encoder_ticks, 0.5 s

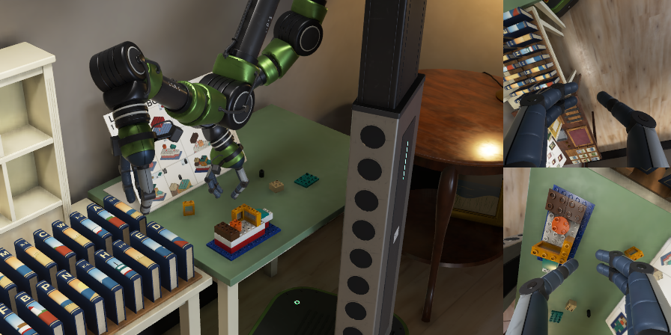R joints -62 21 51 29 -96 50, 246 194 865, 4 -1 -100, 99 16 4, 25, tips 0 -21 145, 12 21 146, -12 21 147. L joints 80 31 97 -35 -102 -136, 115 782 1227, 0 0 -100, -77 64 0, 28, tips 0 23 145, 12 -22 147, -12 -21 146. Torso joints 831. Base. Camera -534 1718 1967, 36 -78 -51, -91 -42 1
1342,2285,2623,2379,957,2616,25,0,-21,145,12,21,146,-12,21,147,2962,2402,3150,1655,885,504,28,0,23,145,12,-22,147,-12,-21,146,831,0,0,2048

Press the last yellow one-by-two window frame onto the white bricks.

1353,2351,2552,2157,820,2218,26,0,-22,145,12,21,146,-12,21,147,2962,2401,3150,1655,885,504,28,0,23,145,12,-22,147,-12,-22,146,831,0,0,2048
